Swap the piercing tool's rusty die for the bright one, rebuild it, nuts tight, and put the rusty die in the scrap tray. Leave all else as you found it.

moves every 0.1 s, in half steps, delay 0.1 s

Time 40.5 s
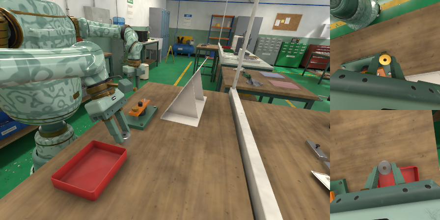C527 R478572347538592491478499402034e410517297 L464583467500600500576500565029e441515535

L487568513500600500500
L489566510498588499500
L490556508498572499500
L493544508500548500500
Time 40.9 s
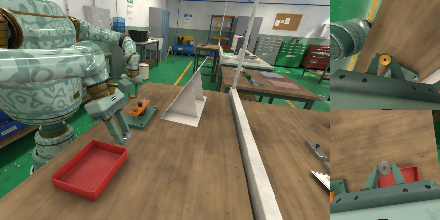C527 R478572347537592491478499402034e410517297 L461597470499600500600501497029e437527537

L495530504501526498500
L497518501
L500510500500502500500
hold
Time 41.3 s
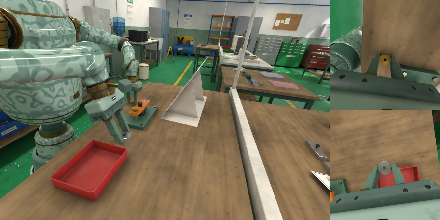C527 R478572347538592491478499402034e410517297 L460604471500600501596500473029e435532537

L500502500
hold
hold
L500498500
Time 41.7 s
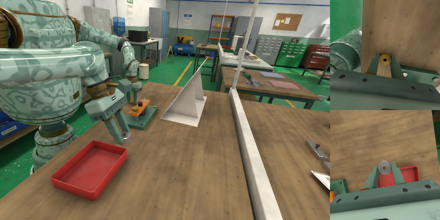C527 R478572347538592491478499402034e410517297 L460604471500600501596501473029e435532537

hold
hold
hold
L499500502500500500517
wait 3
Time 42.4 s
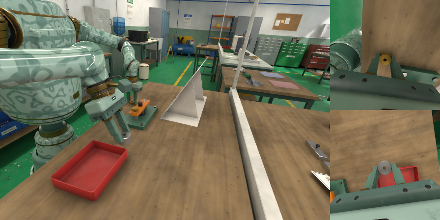C527 R478572347538592491478499402034e410517297 L460604471499600500596501473029e435532537

hold
L498498499
hold
L500494500
L500486500
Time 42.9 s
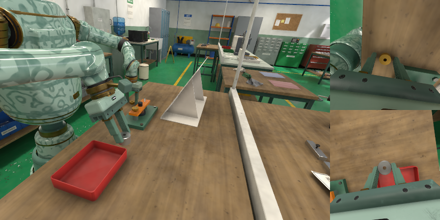C527 R478572347538592491478499402034e410517297 L460604471499600501596501473046e436532537

L500468496500510500500
L501452491500524500500
L504440481500548500500
L506432474500572500500
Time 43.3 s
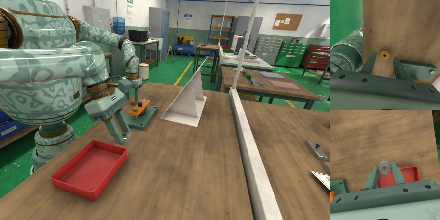C527 R478572347538592491478499402034e410517297 L460598470500600500594501465046e437528537

L506430466500588500500
L508432460500598500500
L511446451499602502500
L515462444499602502500
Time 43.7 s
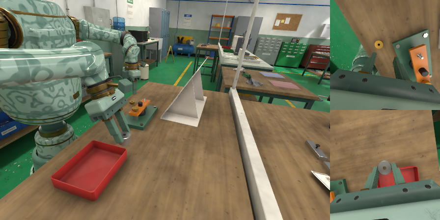C527 R478572347538592491478499402034e410517297 L462583463500600500556500417046e442521532

L517478433500602500500
L516490426500604500500
L517496421498602499500
L518500420498602499500
